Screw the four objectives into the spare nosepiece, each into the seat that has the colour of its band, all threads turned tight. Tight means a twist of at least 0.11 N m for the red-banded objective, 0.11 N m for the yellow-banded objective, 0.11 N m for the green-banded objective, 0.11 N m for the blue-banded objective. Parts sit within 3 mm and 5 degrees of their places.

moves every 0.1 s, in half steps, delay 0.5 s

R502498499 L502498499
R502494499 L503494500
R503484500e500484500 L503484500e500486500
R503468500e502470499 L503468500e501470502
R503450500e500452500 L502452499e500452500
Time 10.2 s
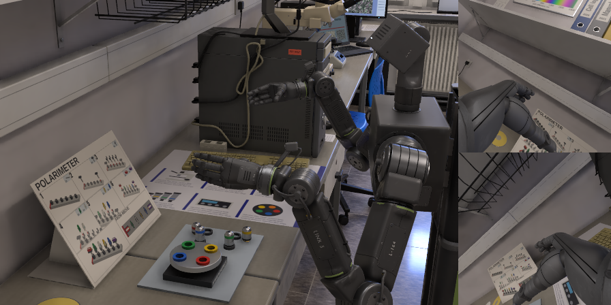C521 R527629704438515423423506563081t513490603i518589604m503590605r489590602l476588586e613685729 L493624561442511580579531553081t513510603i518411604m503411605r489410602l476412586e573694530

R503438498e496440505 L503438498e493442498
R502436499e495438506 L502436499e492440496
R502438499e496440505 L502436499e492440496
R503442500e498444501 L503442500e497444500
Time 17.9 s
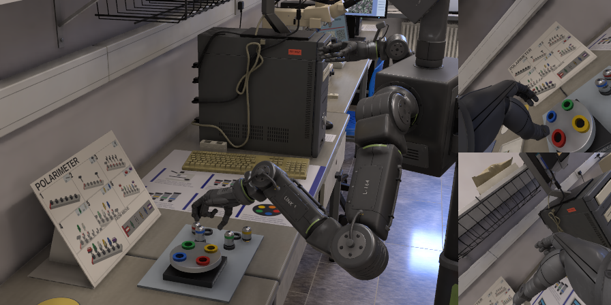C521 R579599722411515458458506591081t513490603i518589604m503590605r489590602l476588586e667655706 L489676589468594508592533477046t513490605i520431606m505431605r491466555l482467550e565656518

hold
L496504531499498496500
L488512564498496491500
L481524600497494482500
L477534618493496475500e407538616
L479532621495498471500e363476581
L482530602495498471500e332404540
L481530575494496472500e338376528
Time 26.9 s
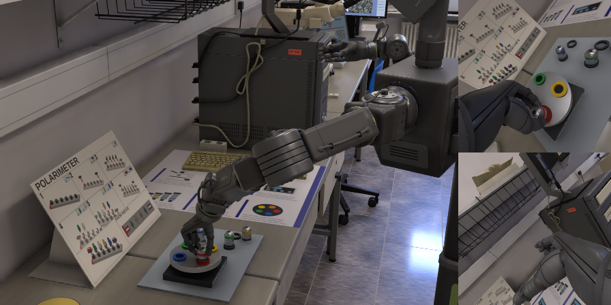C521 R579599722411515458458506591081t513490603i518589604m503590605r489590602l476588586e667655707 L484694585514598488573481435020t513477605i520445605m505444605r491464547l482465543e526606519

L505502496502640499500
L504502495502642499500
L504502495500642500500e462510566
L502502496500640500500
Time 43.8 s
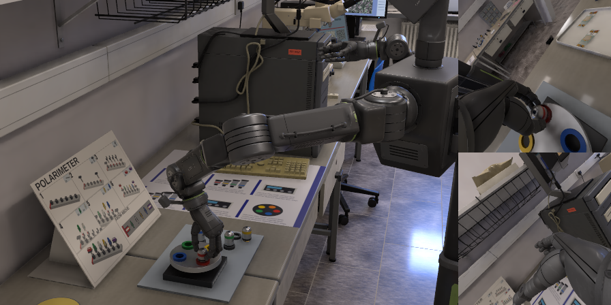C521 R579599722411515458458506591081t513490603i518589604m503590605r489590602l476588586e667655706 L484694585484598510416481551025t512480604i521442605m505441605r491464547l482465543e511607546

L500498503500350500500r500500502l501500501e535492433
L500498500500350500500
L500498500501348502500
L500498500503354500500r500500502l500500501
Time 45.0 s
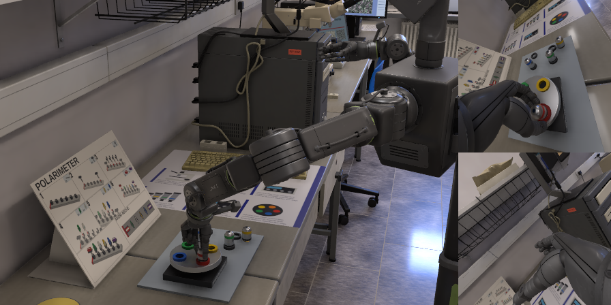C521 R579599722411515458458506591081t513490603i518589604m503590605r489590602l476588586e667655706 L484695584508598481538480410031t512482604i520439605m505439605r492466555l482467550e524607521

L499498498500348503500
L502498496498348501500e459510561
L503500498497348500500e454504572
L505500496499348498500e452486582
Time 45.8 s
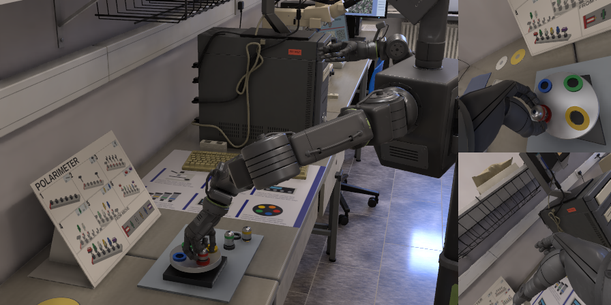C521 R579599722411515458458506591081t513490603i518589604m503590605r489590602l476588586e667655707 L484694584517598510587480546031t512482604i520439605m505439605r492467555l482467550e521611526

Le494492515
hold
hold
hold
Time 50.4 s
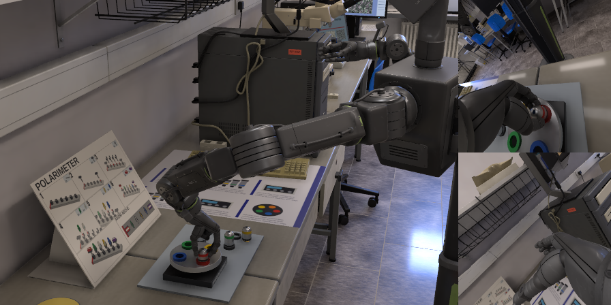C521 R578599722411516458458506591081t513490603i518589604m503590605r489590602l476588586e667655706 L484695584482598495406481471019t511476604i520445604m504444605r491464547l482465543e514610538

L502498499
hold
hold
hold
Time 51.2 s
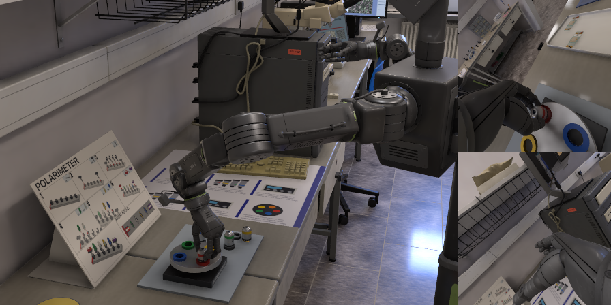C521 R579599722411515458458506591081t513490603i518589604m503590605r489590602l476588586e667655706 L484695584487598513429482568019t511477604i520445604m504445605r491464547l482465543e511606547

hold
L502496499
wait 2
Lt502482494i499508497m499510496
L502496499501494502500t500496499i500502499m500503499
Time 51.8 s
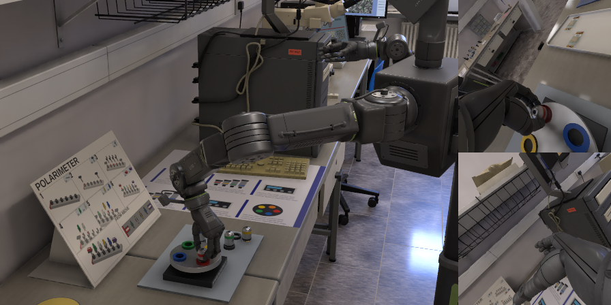C521 R579599722411515458458506591081t513490603i518589604m503590605r489590602l476588586e667655706 L485695585487598513429482568019t511477604i520445605m506444606r491464547l482465543e511606547

L502496499501484502500t500501500i500499500m500499500
L503496500501464502500t500501500i500499500m500498500
L503498500500428500500t500502500i499498500m500498500e500504497
L501498502500392500500t500502500i500497500m500498500
L501500502500368500500t501505500i500495500m500496500r500500501l500500501
L501500502500358500500t501503500r501503503l500500503
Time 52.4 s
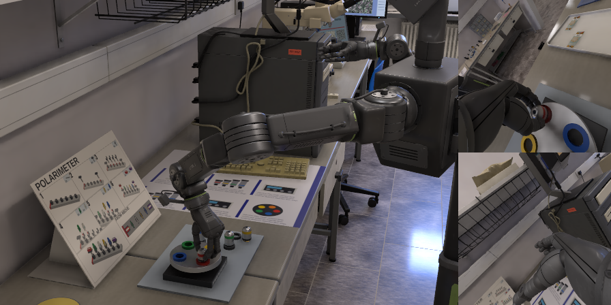C521 R579599722411516458458506591081t513490603i518589604m503590605r489590602l476588586e667655707 L484695584487598513428481567021t511478604i520444605m506444606r491464547l482465543e511606547

L503498500500356500500t501502500i500498500m500498499r500502505l500501503e520502450
L503498500502354499500t501500500r500501503l501502505
L501498502502354499500i500501500r500500502l500501503
L500498500502354499500r500500502e535492433
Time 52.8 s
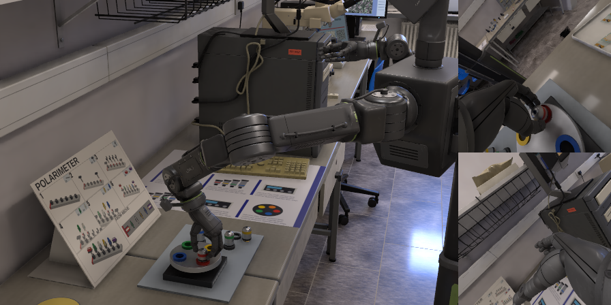C521 R579599722411515458458506591081t513490603i518589604m503590605r489590602l476588586e667655706 L484694585482598506406481530026t511480604i520441605m506441606r491464547l482465543e511607545

L500498500502354499500l500500501
L500498500503356500500r500500502
L501498502503358500500r500500502l501500501
L500498500503364500500e537500452
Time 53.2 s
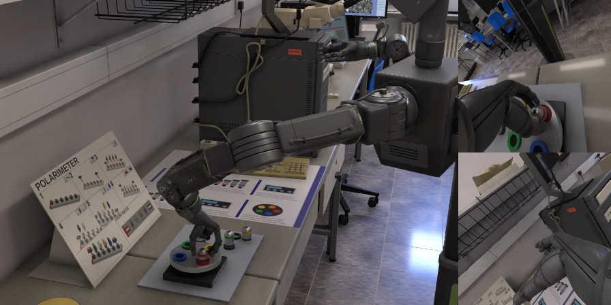C521 R579599722411515458458506591081t513490603i518589604m503590605r489590602l476588586e667655706 L484695584483598490416480450031t512483604i520438605m506439605r491466551l482466547e514608537

L501498502503368500500r500500502
L501496502503372500500l500501501
Re502500499 L501496502503368500500e515512484
L500498500501362502500
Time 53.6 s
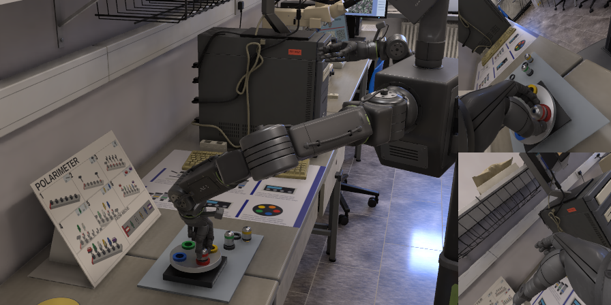C521 R579599722411515458458506591081t513490603i518589604m503590605r489590602l476588586e667655707 L484695584497598480482480404031t512482604i520439605m506439605r492466553l482467549e520607527

L499498498501356502500
L497498500500354503500
L497498500500354503500
L499498498498352501500e463514551
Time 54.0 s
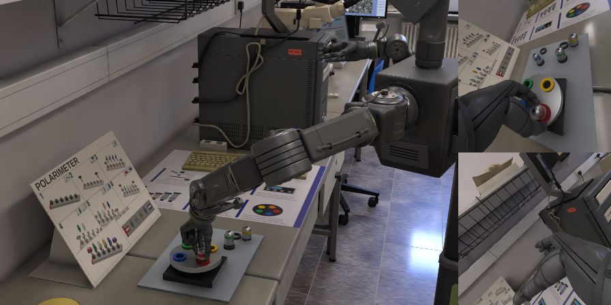C521 R579599722411516458458506591081t513490603i518589604m503590605r489590602l476588586e667655707 L485695584511598483554480418031t512482604i520439605m506439605r492466555l482467550e525606520

L502498496498352501500
L502498496497352500500e456504568
L504500495497354500500e454490578
L505500496497354500500e451466587
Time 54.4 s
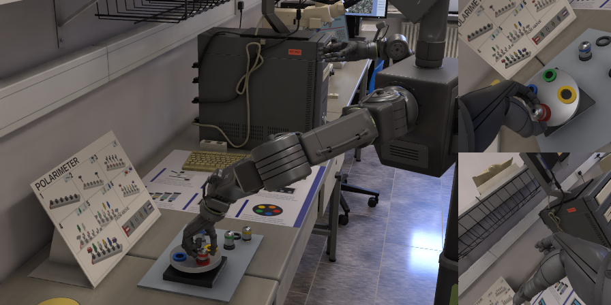C521 R579599722411515458458506591081t513490603i518589604m503590605r489590602l476588586e667655706 L485695584520598497597480484031t512482604i520439605m506438605r492466555l482467550e525609520

L503496498497378500500e461466575
L502494499497424500500
hold
L502498496499490498500
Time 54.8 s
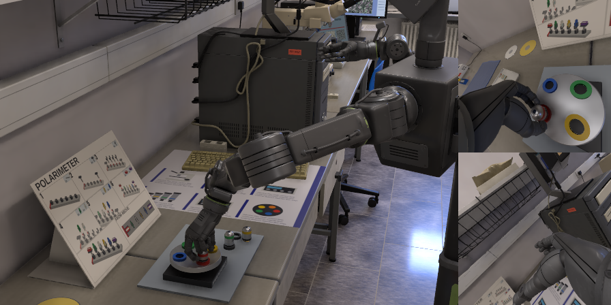C521 R579599722411515458458506591081t513490603i518589604m503590605r489590602l476588586e667655706 L485695585515598513575480563031t512482604i520439605m506438605r492466555l482467550e519611529

hold
hold
Lt500498500i500502500m500503500
L501498502500502500500t500496500i500504500m500505500
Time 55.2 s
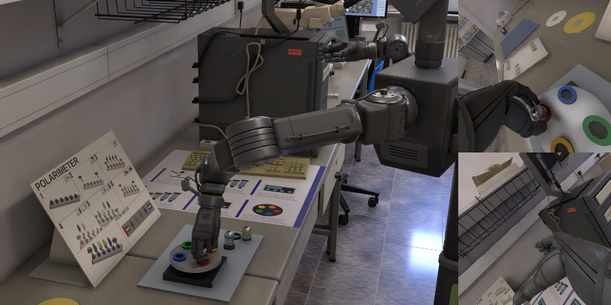C521 R579599722411516458458506591081t513490603i518589604m503590605r489590602l476588586e667655707 L484695585504598519524481595031t512482604i520439605m506438605r492466555l482467550e513607540

L503498500500504500500t500496500i500504500
L502498499500506500500t500496500i500504500m500505500
L502500499500516500500t500496500i500502500m499500500
L500500500500534500500t500499500i500499500m500499500
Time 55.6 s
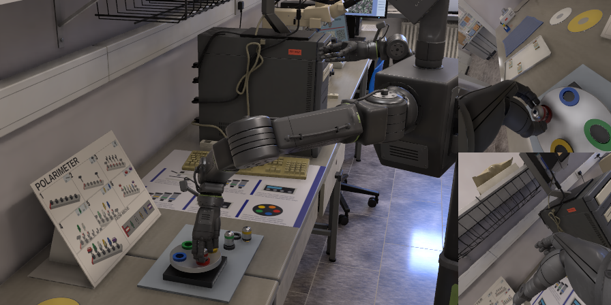C521 R579599722411515458458506591081t513490603i518589604m503590605r489590602l476588586e667655707 L484695584504598519522481596031t512482604i520439605m506438605r492466555l482467550e513607541

L500500500500572500500t501489497i499505499m500505498r500500499l501500499e509492478
L500498500500610500500t502478493i498512497m500512496r500500497l501500498
L501498502501636502500t503470487i498517494m499517493
L501498502501646502500i498515495l501500498e540506427
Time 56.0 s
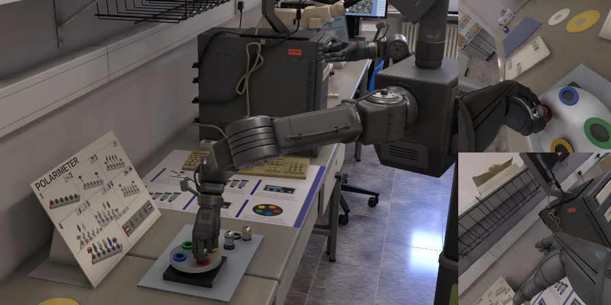C521 R579599722411515458458506591081t513490603i518589604m503590605r489590602l476588586e667655707 L485694584505598519523481595024t512479604i520442605m506443605r492466555l482467550e513606541

L501498502501650502500t502470487i498516495m499517493r500500498l501500498
L503498500501650502500r500500498e550514427
L503498500501650502500t502471487r500500498l500500498
L504498502501648502500r500500498l500500498
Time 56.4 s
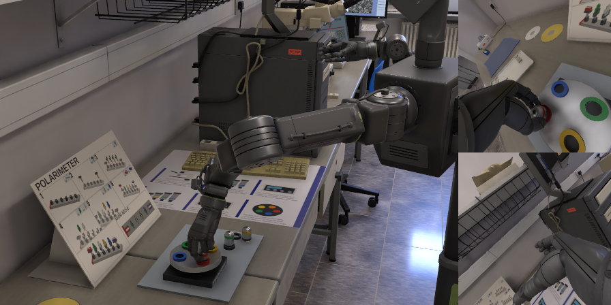C521 R579599722411515458458506591081t513490603i518589604m503590605r489590602l476588586e667655707 L484695585513598514562481576020t513476604i520444605m505443605r492466554l482467549e514606538

L503498500503642500500
L503498500503634500500r500500498l500499498
L504498499503628500500
L502498499501624502500
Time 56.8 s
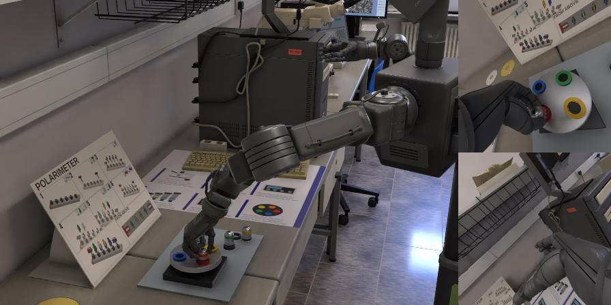C521 R579599722411515458458506591081t513490603i518589604m503590605r489590602l476588586e667655706 L484695585519598500598481502019t513476604i520445605m504444605r492467552l483467547e521606526

L502498499500626500500r500499499l500499499
L502498499500634500500
L504498499502642499500
L504498499502648499500
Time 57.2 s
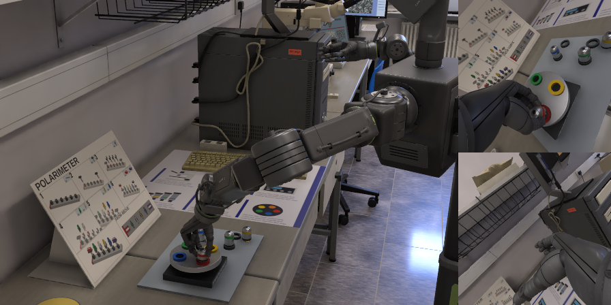C521 R579599722411515458458506591081t513490603i518589604m503590605r489590602l476588586e667655706 L485695585514598486568480429019t513476604i521445605m504444605r492467549l482467544e526607519

L503498498502650499500t501471487i497516494r500499499l500499499
L503498498500650497500e459512571
L503498498499650498500
L503498498499650498500e464502572
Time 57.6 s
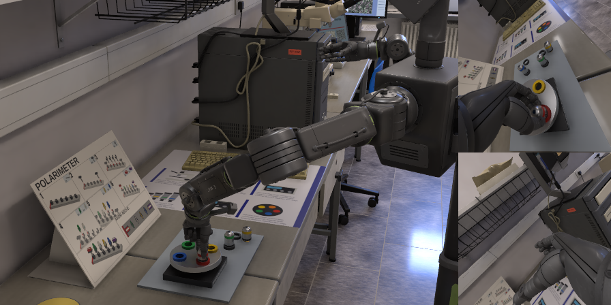C521 R579599722411515458458506591081t513490603i518589604m503590605r489590602l476588586e667655706 L485695584500598480501480402019t513475604i521445605m504443605r492466548l482466543e523607522

L503498498500650500500t499471487r499499499
L502498496500650500500e473486563
L502498496498636501500t493472487m502515493
L500498497498594501500e487480535
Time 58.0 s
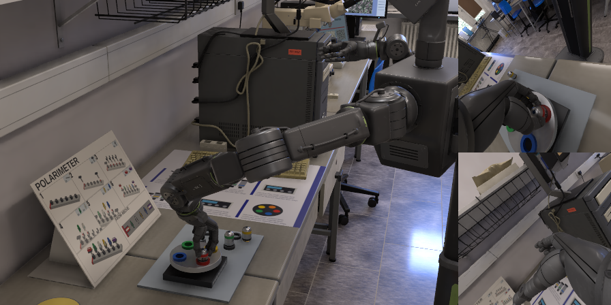C521 R579599722411516458458506591081t513490603i518589604m503590605r489590602l476588586e667655707 L484695584485598488426481436018t514475604i520445605m503444605r492465547l482465543e518610531

Lt487474487
L500498503
Lt486475487i498510496
hold
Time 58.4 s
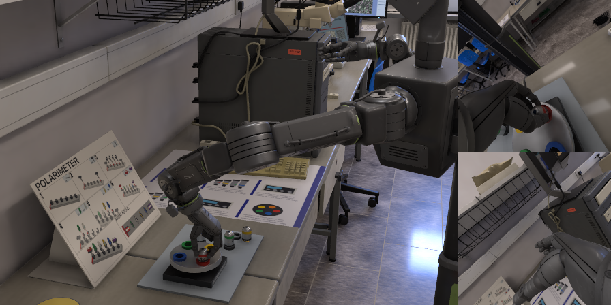C521 R579599722411516458458506591081t513490603i518589604m503590605r489590602l476588586e667655707 L485695584482598504403481515016t522474604i520445605m502446605r491464547l482465542e513610541

Lt491478490i499508497m500515493
Lt495490497i500504499m500507497
Lt500501500i501500500m500501500
Lt500501500i500499500m500499500
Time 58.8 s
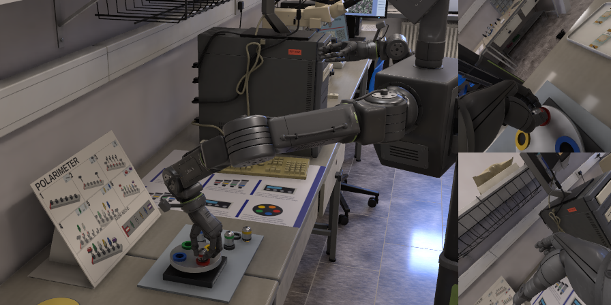C521 R578599721411516458458506591081t513490603i518589604m503590605r489590602l476588586e667655706 L484695583484598509412482544012t520472603i520450604m505445605r491464547l482465542e511607545

L503498508500498500500t499502500i500499500m500498500
L504480509500480500500t498502500i499499500m500498500
L508456514500456500500t498504500i499497500m500497500
L523450537501430502500t494512501i500490500m500491500r500501503l500501503
L540464570501410502500t493515501i499485500m500490500l500501502e501488494
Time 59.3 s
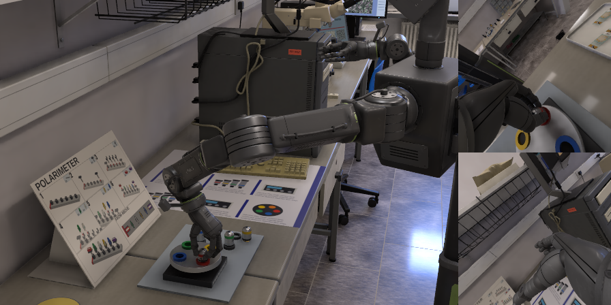C521 R579599721411516458458506591081t513490603i518589604m503590605r489590602l476588586e667655706 L484695584484598508412482544014t522473603i520448604m505444605r491464547l482465542e511607545

L556490593500400500500i500488501r500502506l501502505e496496511
L561506607502396499500t496507500i500494500r500501503l500501502e493502518
L563514610502396499500l501502503e495506516
L563516610502396499500t498501500i500501500r500500502l501501502e495508519
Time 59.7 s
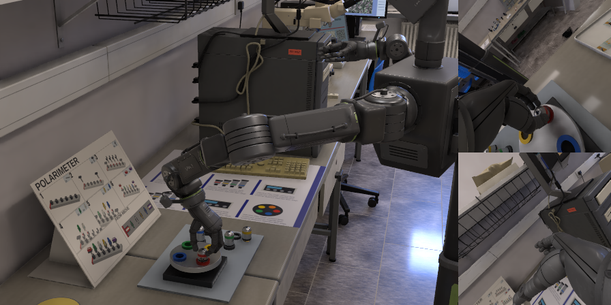C521 R578599722411516458458506591081t513490603i518589604m503590605r489590602l476588586e667655706 L485691585483598506407482532021t521476603i520444605m505441605r491464547l482465542e511606545

L565518609502394499500l501501502e492502526
L564520607504394499500e489496536
L561522604504398499500r500500502l500500501e491506537
L558522599504402499500e492518539
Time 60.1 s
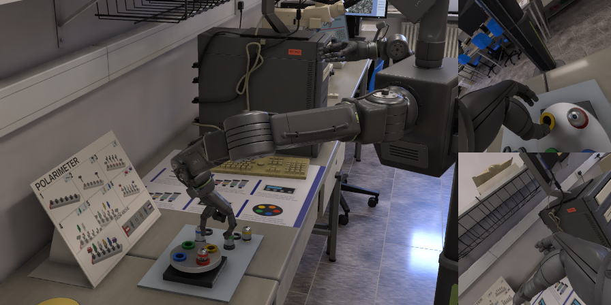C521 R579599722411515458458506591081t513490603i518589604m503590605r489590602l476588586e667655706 L493689600481598495404480478046t514490604i520431605m505431606r491466552l482467547e511605545

L552522589504414499500l500500501e491518544
L544522575504428499500r500500501e492514549
L533518553504448499500e493506540
L521512531504466499500l500499501
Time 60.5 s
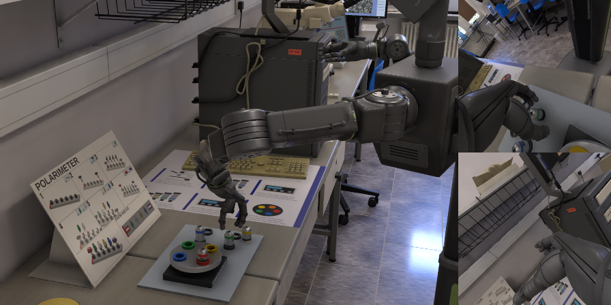C521 R579599722411515458458506591081t513490603i518589604m503590605r489590602l476588586e667655706 L503692617487598484434479428046t513490604i520432605m505431606r491466554l482468549e510605549

L511508514502482499500
L505502504502492499500
L503502500
L502500499
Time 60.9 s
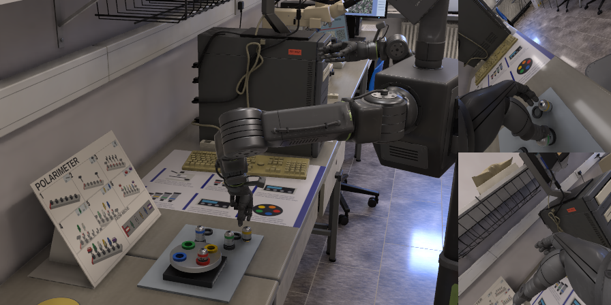C521 R579599722411516458458506591081t513490603i518589604m503590605r489590602l476588586e667655707 L511696632495598480475480405046t513490604i520432605m505431606r491466555l482468550e508607556

hold
hold
L502512499t500496500i500504500m500504500
L503526500t500495500i500502500m500502499l500500499
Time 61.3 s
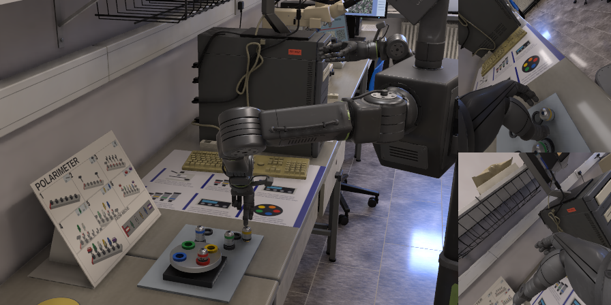C521 R579599722411515458458506591081t513490603i518589604m503590605r489590602l476588586e667655707 L513698635498598481486481403046t513490604i520432605m505431606r491466556l482467550e508608560

L503540500t501485498i500507499m500507498r500500498l500500498
L501542502t500497500i500502500m500503500r501500500l501500500
L500536500t500491499i500506499m500506499r500500499l501500499
L500526497t499505501i500499500m500500501r500500501l500500501
L503516498
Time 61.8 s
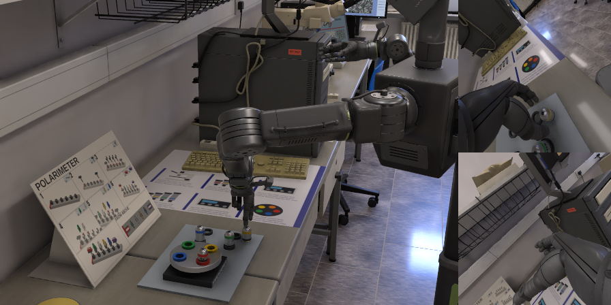C521 R579599722411515458458506591081t513490603i518589604m503590605r489590602l476588586e667655707 L513699635498598481486481403043t513489604i520433605m505433606r491466556l482467550e508608560

Lt500505501
hold
hold
Lt500496500i500502500m500503500
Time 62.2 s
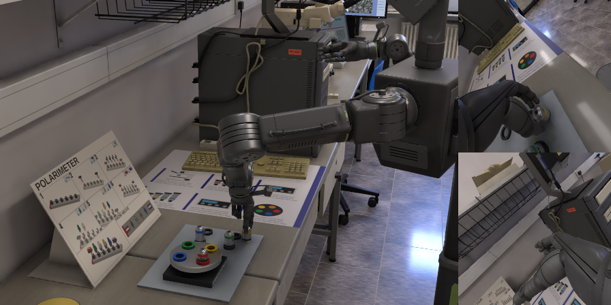C521 R579599722411515458458506591081t513490603i518589604m503590605r489590602l476588586e667655707 L513706635498598481486481403029t513480604i520438605m505438604r492466555l482467549e508612562

Lt500494500i500504500m500505500
Lt500494500
Lt500495500i500504500m500505500
Lt500495500i500504500m500505500
Lt500495500m500505500
Lt500501500i500504501m501500500
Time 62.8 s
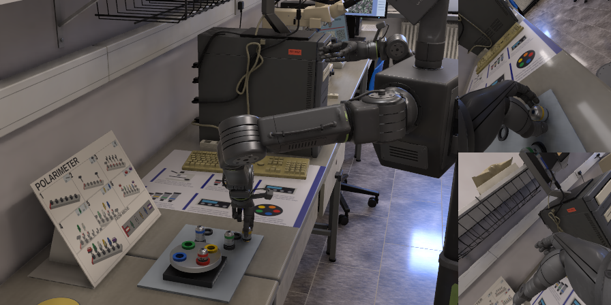C521 R579599722411515458458506591081t513490603i518589604m503590605r489590602l476588586e667655707 L513707635498598481486481403035t513484605i520437605m505437605r492466555l482467550e508613563

Li500504500
Lt500500499i500505500m500499499
Lt500493498i500501499m500503499
Lt501487497i500502499m499506498r500500498l501500499
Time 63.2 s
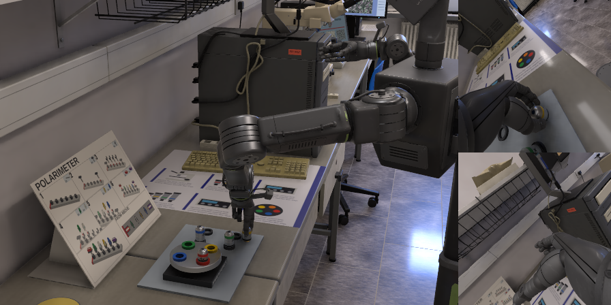C521 R579599722411515458458506591081t513490603i518589604m503590605r489590602l476588586e667655707 L513707635498598481486481403024t513478605i520442605m505443606r492466555l482467550e508613563

Lt501483496i499505498m500508498l501500498
L500494497501496502500t501487497m500506498r500500497
L498476497501482502500l501500498
L497454492500460500500t501489498r500500498l500500498
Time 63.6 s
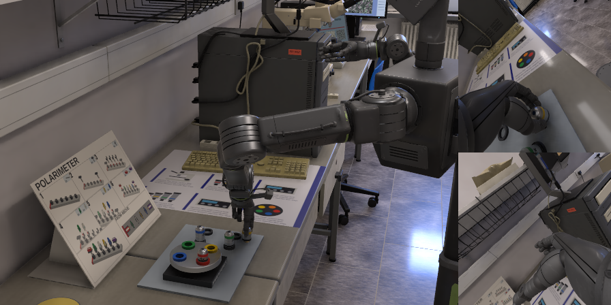C521 R579599722411515458458506591081t513490603i518589604m503590605r489590602l476588586e667655707 L513707635498598481486481403024t513480605i520445605m506443605r492466555l482467550e508613563

L490440483499426498500r500500498
L481438469499394498500
L470444457500372500500t501487496i499506498m499508497r500500498l500500498e516510435
L464452449501364502500t501485495i499507498r500500498e515506446
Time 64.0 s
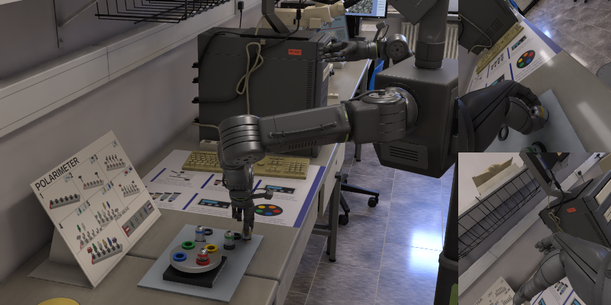C521 R579599722411515458458506591081t513490603i518589604m503590605r489590602l476588586e667655707 L513707635498598481486481403020t513477604i520444605m505444605r492466554l482467549e508613563

L459460443501362502500t501484495m500509497r500500498
L458468439501362502500r500499498l500499498
L459474436500362500500t501485496
L460478435500362500500e497486502
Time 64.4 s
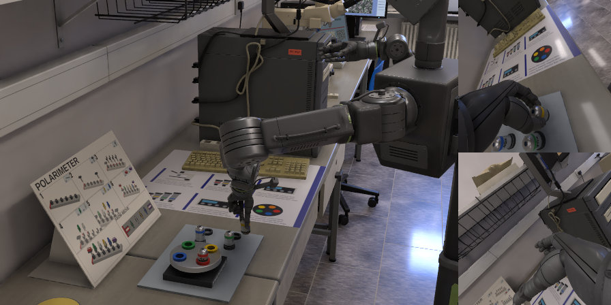C521 R579599722411515458458506591081t513490603i518589604m503590605r489590602l476588586e667655707 L512699633505598481521480404020t513477605i520445605m506444605r492467551l482467547e509613554

L461482432499362498500e489462521
L459484433497362500500r500499499l500499499e482440536
L458488431497360500500e481430542
Re498500501 L461490432497362500500e485432544
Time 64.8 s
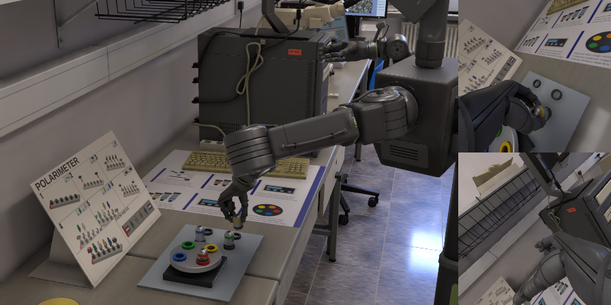C521 R579599722411515458458506591081t513490603i518589604m503590605r489590602l476588586e667655706 L506692624516598491583481448019t513476604i520445605m505444605r492467549l482467545e512614546

L462494433497368500500e491444537
L467496440497378500500r499499499e493458530
Re500500500 L472506453499400498500e495476526
L483514468499424498500e496494521
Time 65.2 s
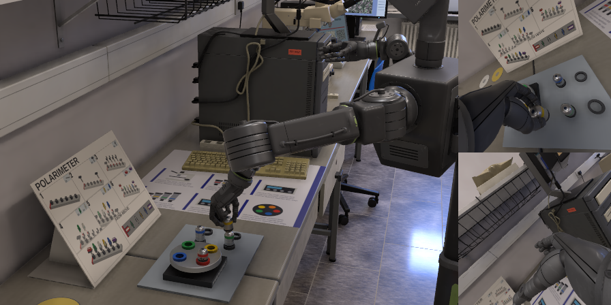C521 R579599722411515458458506591081t513490603i518589604m503590605r489590602l476588586e667655706 L499688614518598506595481523019t513476605i520445605m506444605r492466548l482466543e511610547

L491518482499456498500
L497512492
hold
hold
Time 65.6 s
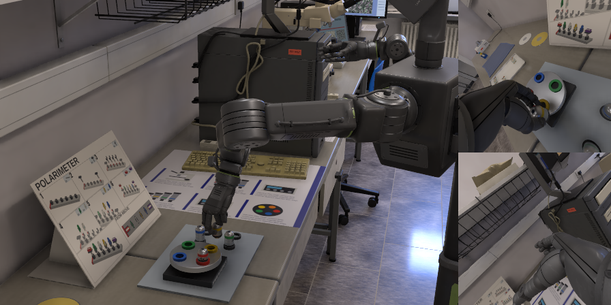C521 R579599722411515458458506591081t513490603i518589604m503590605r489590602l476588586e667655706 L493687604511598516559481578019t513476605i520445605m506444605r492465547l482465543e509600552

hold
hold
L501502502487500500500e496494531
L501504502479500499500e492490562
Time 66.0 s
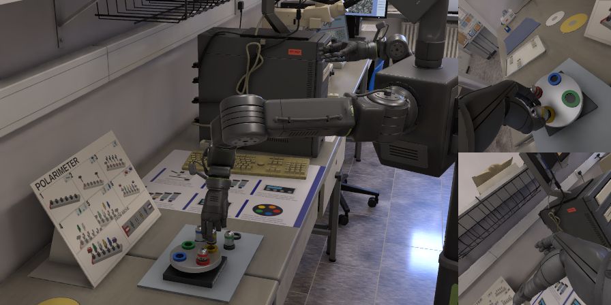C521 R579599722411516458458506591081t513490603i518589604m503590605r489590602l476588586e667655706 L489690599504598519521481596019t513476605i520445605m506444605r491464547l482465543e508600555

L500506503479500499500
L501504502
L502508499
L502508496
L500508497
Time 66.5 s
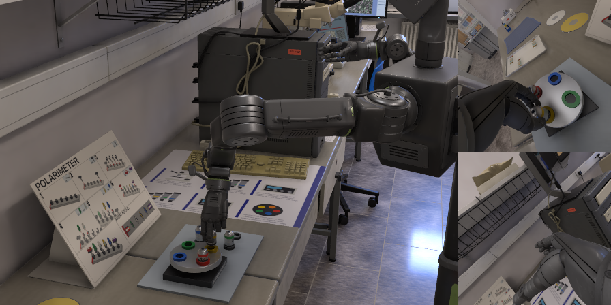C521 R579599722411515458458506591081t513490603i518589604m503590605r489590602l476588586e667655707 L489690599504598517521482596019t513476605i520445605m506444605r491464547l481465543e508600556

L502506499501502502500m499510496
L503504498500516500500
L502502496500538500500e500492497
L503502498500574500500
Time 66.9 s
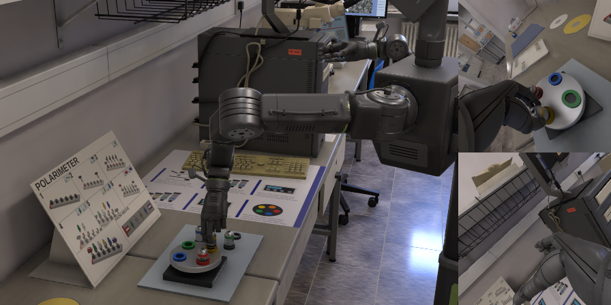C521 R579599722411515458458506591081t513490603i518589604m503590605r489590602l476588586e667655706 L489692600505600508521491597019t513476605i520445605m506444605r491464547l481465543e507599563

L504502499500606500500
L506502501500628500500e509502436
L506504501500638500500e517530404
Re496502508 L504502502502640499500e530548377
